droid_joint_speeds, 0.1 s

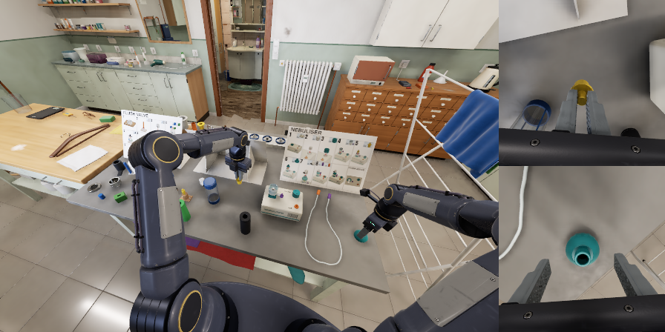R joints 18 32 1 95 -26 50 -48, 471 -360 65, 0 0 -100, 72 -69 0, 77. L joints 5 43 16 75 -33 69 4, 568 202 128, 1 0 -100, -29 -96 0, 11. Torso joints 469. Base. Head 14 43. Camera 54 20 708, 71 18 -68, 25 -97 0

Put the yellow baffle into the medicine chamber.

[0.00, 0.00, 0.00, 0.00, 0.00, 0.00, 0.00, 0.30, -0.39, 0.04, 0.10, -0.07, 0.02, 0.24, 0.01, 1.00, 0.001, 0.000, 0.000, 0.00, 0.00, 0.00]
